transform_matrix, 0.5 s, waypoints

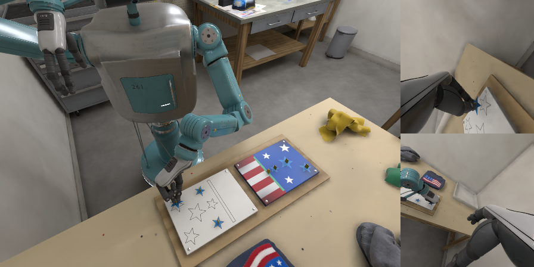R 359 -130 353, 0 0 -100, 100 0 0, 96, tips 15 -12 123, 21 106 124, 4 106 125. L 586 77 65, 43 9 -90, -44 89 -12, 0, tips 15 -39 125, 17 -50 125, 7 -44 64. Camera 826 137 615, -66 6 -75, 12 99 -2
right matrix: 0.000 1.000 -0.001 0.359 1.000 0.000 0.000 -0.130 0.000 -0.001 -1.000 0.353; gripper: 0.096; thumb: 0.015 -0.012 0.123; index: 0.021 0.106 0.124; middle: 0.004 0.106 0.125
left matrix: -0.791 -0.440 0.426 0.586 -0.446 0.890 0.093 0.077 -0.420 -0.117 -0.900 0.065; gripper: 0.000; thumb: 0.015 -0.039 0.125; index: 0.017 -0.050 0.125; middle: 0.007 -0.044 0.064

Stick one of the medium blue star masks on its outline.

right matrix: 0.000 1.000 0.000 0.359 1.000 0.000 0.000 -0.130 0.000 0.000 -1.000 0.354
left matrix: -0.774 -0.481 0.411 0.586 -0.479 0.870 0.116 0.075 -0.414 -0.107 -0.904 0.042; thumb: 0.018 -0.053 0.120; index: 0.018 -0.045 0.122
